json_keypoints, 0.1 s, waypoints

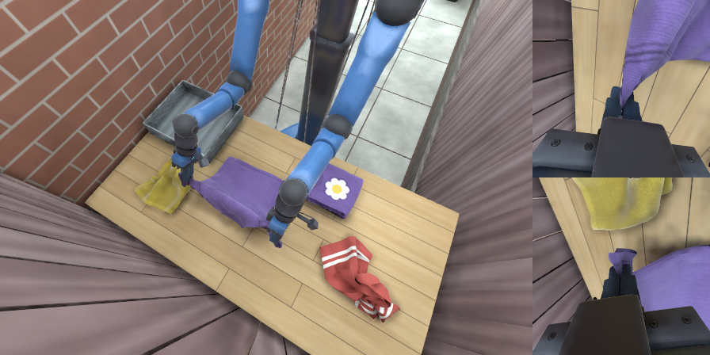R 680 -191 154, 42 0 -91, -91 0 -42, 6. L 710 198 155, 43 -1 -90, -90 1 -43, 6. Base. Camera 847 273 977, -34 -23 -91, -51 86 -3
{"right": {"points": [628.9, -191.1, 262.2, 691.4, -191.3, 159.0, 668.1, -191.2, 148.1]}, "left": {"points": [659.2, 198.5, 263.7, 698.5, 198.0, 149.6, 722.5, 197.8, 160.9]}, "base": [0.0, 0.0, 0.000]}

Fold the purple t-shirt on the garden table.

{"right": {"points": [627.9, -191.0, 262.9, 691.3, -191.2, 160.1, 666.5, -191.2, 148.5]}, "left": {"points": [656.8, 198.2, 263.6, 700.9, 197.6, 151.6, 718.8, 197.5, 160.4]}, "base": [25.7, -0.1, 0.000]}
